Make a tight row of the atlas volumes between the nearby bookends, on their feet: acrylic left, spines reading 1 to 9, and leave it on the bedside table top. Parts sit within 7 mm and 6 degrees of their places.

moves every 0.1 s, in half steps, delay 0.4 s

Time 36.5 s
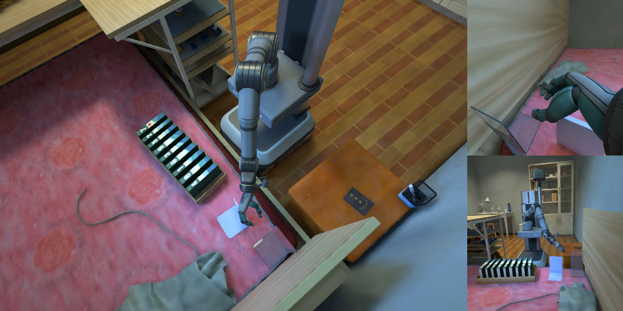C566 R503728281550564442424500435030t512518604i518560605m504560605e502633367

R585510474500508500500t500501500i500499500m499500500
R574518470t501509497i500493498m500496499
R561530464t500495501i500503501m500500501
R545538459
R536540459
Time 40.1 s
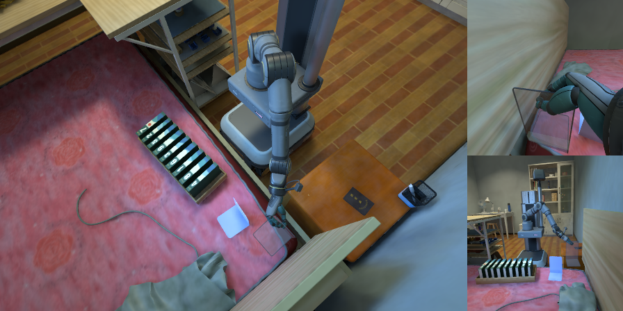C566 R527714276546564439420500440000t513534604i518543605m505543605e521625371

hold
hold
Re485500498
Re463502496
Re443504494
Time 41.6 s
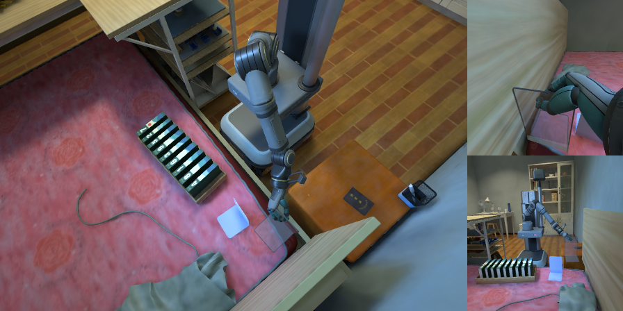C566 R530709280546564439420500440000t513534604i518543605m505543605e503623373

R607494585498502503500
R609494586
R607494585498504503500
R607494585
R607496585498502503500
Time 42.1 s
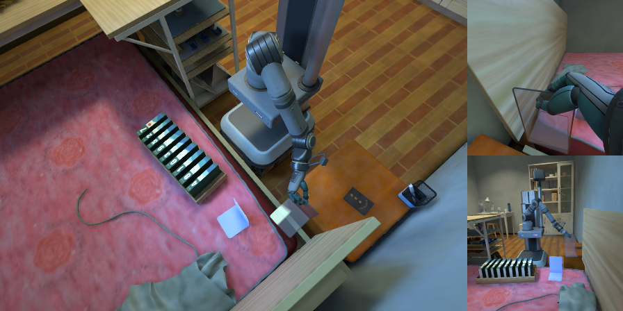C566 R550708296544564437419497441000t513534604i518543605m505543605e513619375

R607496585498502503500
R609496586
R607498585499504502500
R606498587499502502500
R606498587498502503500
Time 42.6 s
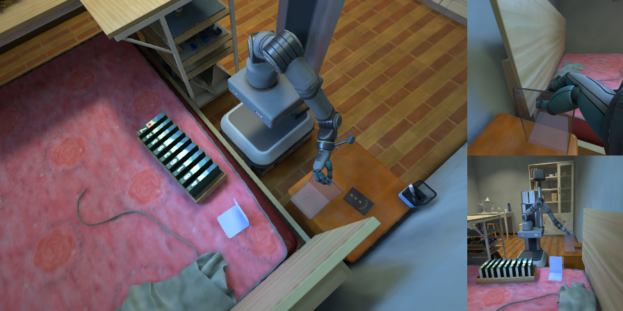C566 R573707314541564435418494443000t513534604i518543605m505543605e526620376

R606498587498502503500
R607500585496502502500
R607500585496502502500
R607502585
R605504586499502502500
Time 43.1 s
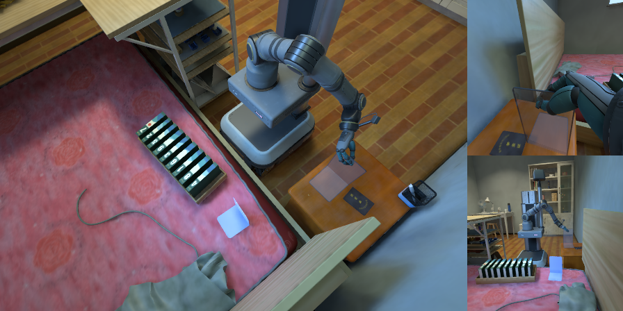C566 R596707332539564434417492444000t513534604i518543605m505543605e542626377

R599512580499502502500
R588526571
R574538559e559576538
R555538545e542576523
R536528529e523562509
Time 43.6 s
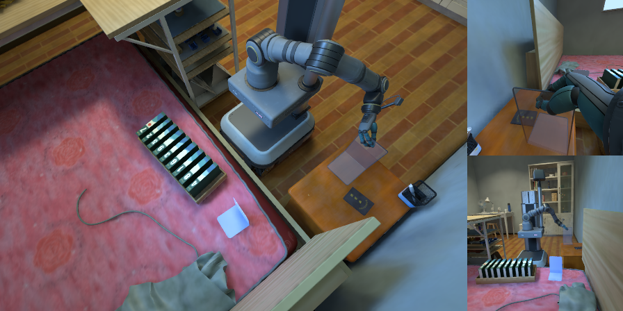C566 R618708350536564432416490446000t513534604i518543606m505543605e559637385

R517516515
hold
hold
hold
hold
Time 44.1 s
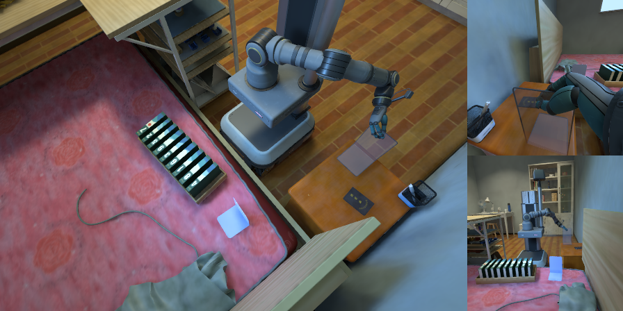C566 R630715359535564432416489446000t513534604i518543606m505543605e568651390

hold
Rt505532481
R498496499
hold
hold
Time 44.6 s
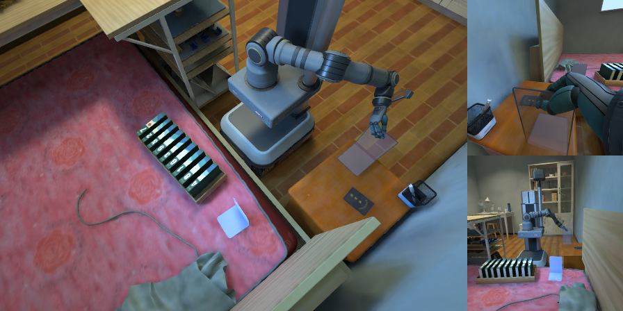C566 R630715359536564432416489446000t513534604i518543606m505543605e568651390

R497496501
hold
hold
hold
hold
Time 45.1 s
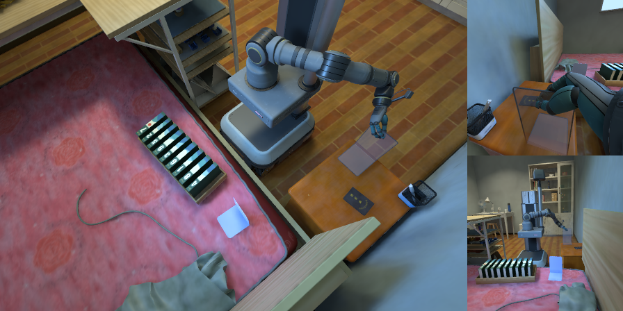C566 R630715359536564432416489446000t514534604i518543606m505543605e568651390

Re495514490
Re494526487
R498506499498502503500e496530491
R497516501495502504500e507530504
R497524501494502506500e511536509
R497526501494502506500e508534510
R498522499e506530506
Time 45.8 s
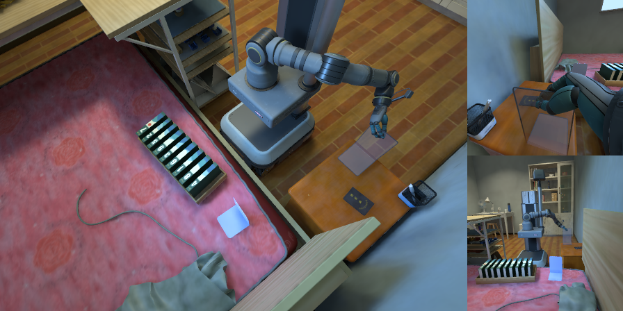C566 R630715359535564432416489446000t514534604i518543606m505543605e567653388

R498516499
R498510499
hold
R499500502
hold
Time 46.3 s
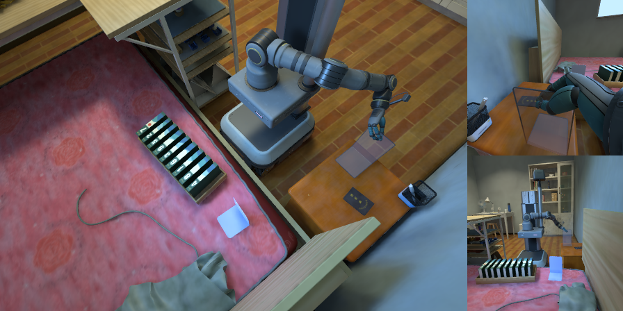C566 R630720359532563429416484448000t514534604i518543606m505542605e569660390

hold
Rt502520491i498485493m499492496
R497498501t500504499i500497499m500499499
Rt500499500i500501500m500501500
Rt500499500i500501500m501501500
Rt500499500i500502500m501502500
Rt500498499i500502499m501502499
Rt500493499i500509499m501508499
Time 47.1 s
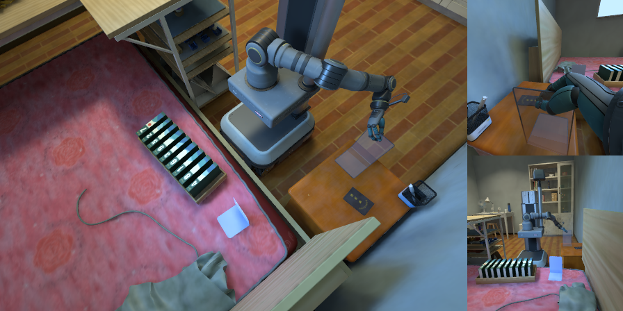C566 R630720359532563429416484448000t514533605i518544606m504543606e569660390

Rt499487500i499513500m500513500
Ri499513500m499513500
Rm498509500
hold
hold
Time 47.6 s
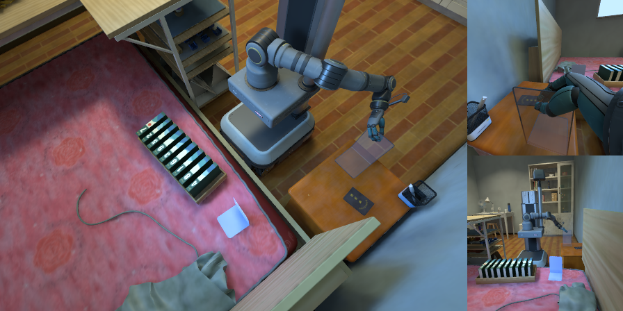C566 R630721359532563429416484448009t514528604i518550605m505549605e569660390

hold
hold
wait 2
R496492502
R492480509e501476503
R485462517e499454502
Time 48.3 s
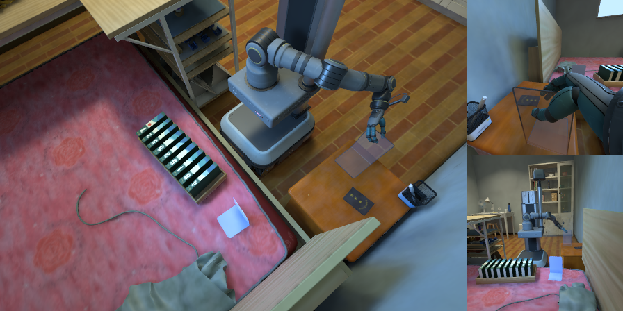C566 R630721359532563429416484448030t513518604i517561605m503561605e569660390

R479438527e497428505
R467426524500502500500e486410503
R445428507500506500500e477402500
R421442481502510501500e464400495
R398456455503516499500e452404487
R384466440503518499500e441416478
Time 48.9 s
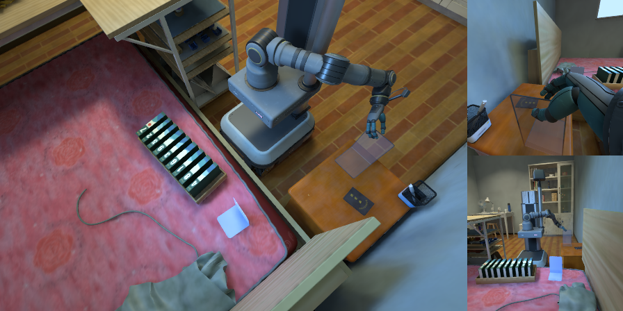C566 R627712362533563429416484448030t513518604i517561605m503561605e568650390

R377472433501520498500
R373476431501522498500
R374478434501522498500
R373480436503524499500
R372484437503524499500
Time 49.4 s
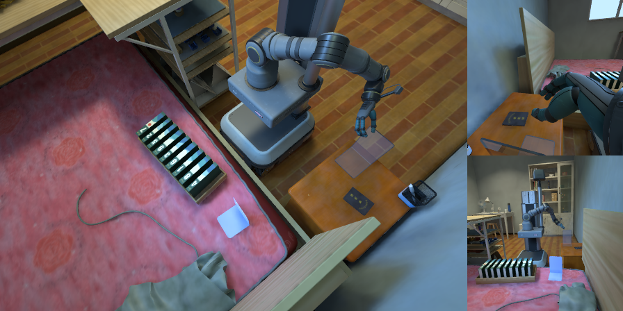C566 R607703354527563427412485455030t513518604i517561605m503561605e557630387

R371486439503526499500
R369488442501526498500
R368490444501526498500
R367494446501528498500
R369496447503528499500
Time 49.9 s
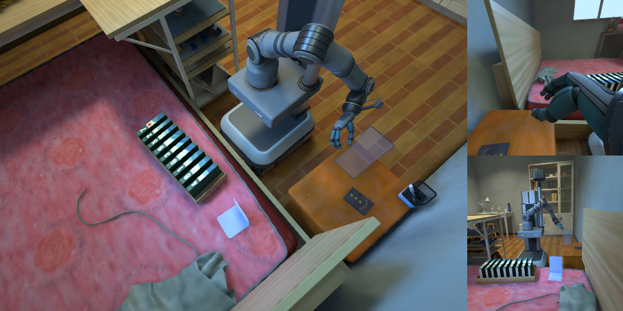C566 R580699341515564425406487470030t513518604i517561605m503561605e542620382

R368498451503530499500
R367500453501530498500
R365504457501530498500
R363508460501530498500
R363510464502530497500
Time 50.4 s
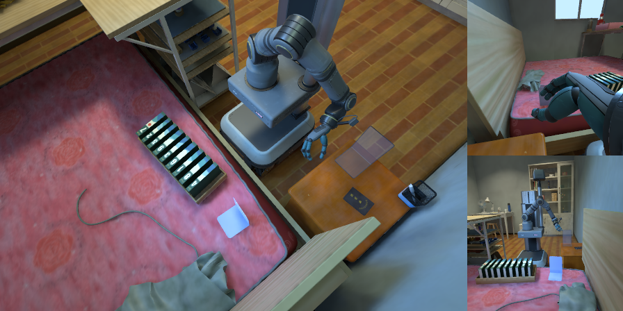C566 R553698329501565424401488489030t513518604i517561605m503561605e529613382

R363514472502532497500
R362516478502532497500
R361520487503530499500
R361522494503530499500
R362526504501530498500
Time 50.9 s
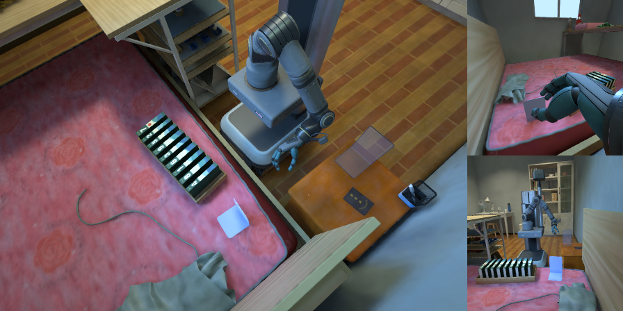C566 R524700321486566426401490510030t513518604i517561605m503561605e518612382

R363528511501530498500
R363532518501528498500
R366532525502528497500
R367536532502528497500
R370538539502530497500
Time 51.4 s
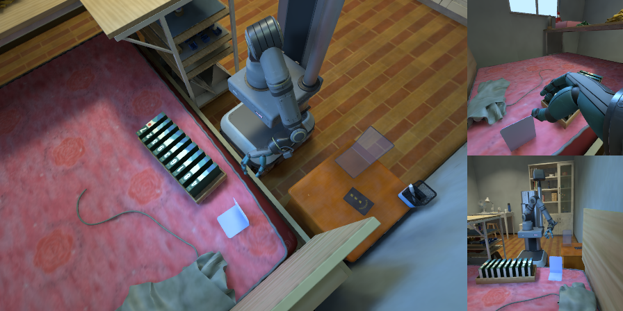C566 R495705319471567432406491532030t513518604i517561605m503561605e509613381

R371542544503528499500
R375542546503528499500e446528493
R377546550501528498500
R379548551501528498500
R380554552501528498500
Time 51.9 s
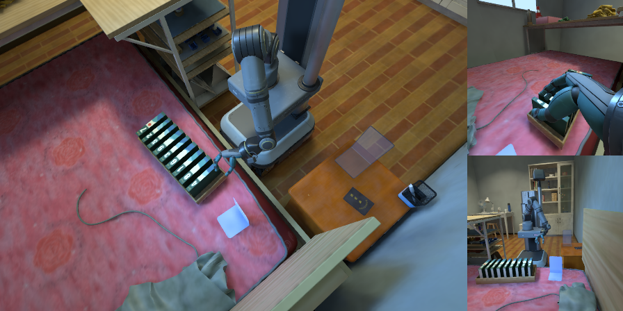C566 R467713326459569440414492550030t513518604i517561605m503561605e500617379

R381558550501526498500
R384562549502524497500
R389566545501524498500
R396570533501520498500
R411576512501514498500
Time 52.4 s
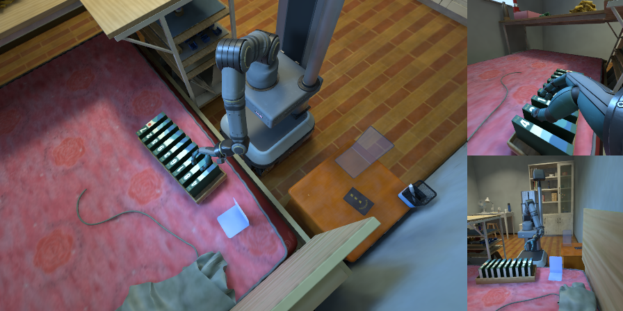C566 R441724336448570450426492566030t513518604i517561605m503561605e488625377

R430574493501508498500
R452562483
R473542484
R487522490
R496508495
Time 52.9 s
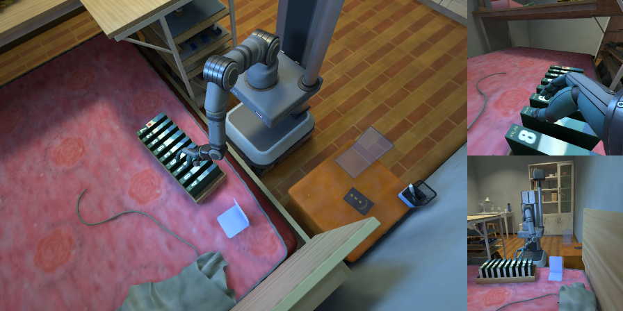C566 R420739342443571458435492576030t513518604i517561605m503561605e478640375

hold
hold
hold
hold
hold
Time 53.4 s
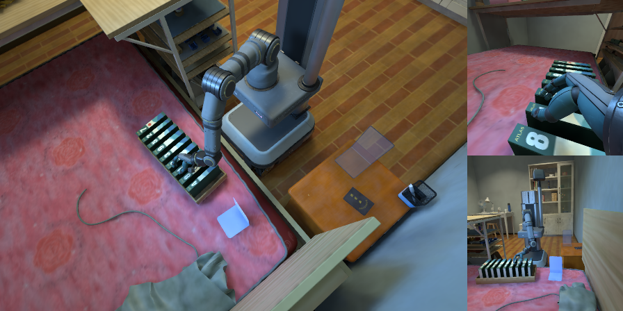C566 R416745340443571459435493576030t513518604i517561605m503561605e477646374

R502500501
hold
hold
R500500500
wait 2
R492510493t500499500i500501500m500501500
R486520489
R480532486
R484536488
R491536492
R495532497
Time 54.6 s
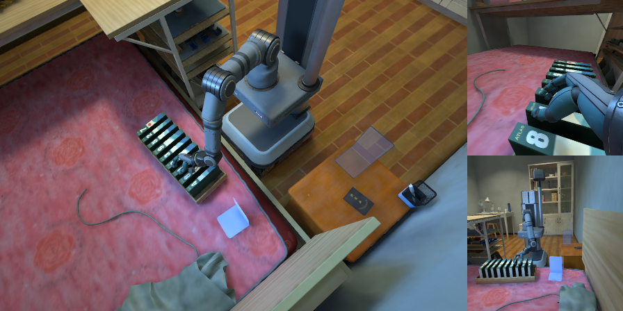C566 R416745339443571459435493576031t513518604i517561605m503561605e476648374

R498520499
hold
R500502500
Rt499499500
hold
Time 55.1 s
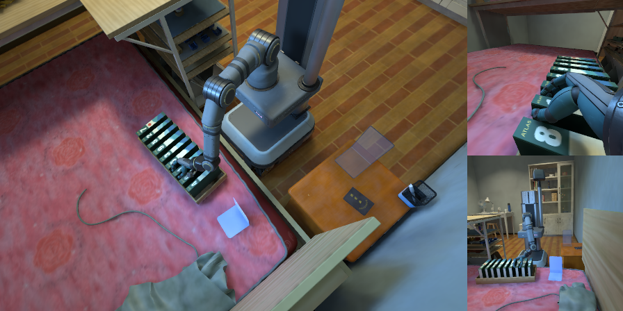C566 R414753337443571459435492576032t513518604i517561605m504562605e476656373

Rm500500501
R499500502500502500500t500505500i500495500m500496500
R500500500498506499500m500495500
R500500500496508500500i500495500m500495500
R500500500496508500500t500504500i500495500m500495500
R500500500497506498500t500501500i500495500m499500500
R499500502497502498500t500505499i500497499m500498499
